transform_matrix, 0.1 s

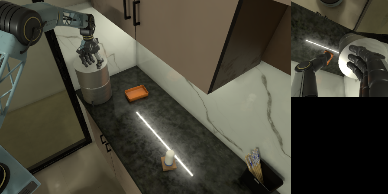R 822 217 396, 0 0 -100, 0 100 0, 52, tips 0 -39 175, 30 36 178, 0 36 178, -30 36 178. Camera 161 -621 1141, 58 39 -72, 56 -83 1
matrix: -1.000 0.001 -0.005 0.822 0.001 1.000 -0.001 0.217 0.005 -0.001 -1.000 0.396; gripper: 0.052; thumb: 0.000 -0.039 0.175; index: 0.030 0.036 0.178; middle: 0.000 0.036 0.178; ring: -0.030 0.036 0.178

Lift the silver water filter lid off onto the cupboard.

matrix: -1.000 0.000 0.001 0.840 0.000 1.000 0.001 0.252 -0.001 0.001 -1.000 0.395; gripper: 0.053; thumb: 0.000 -0.040 0.176
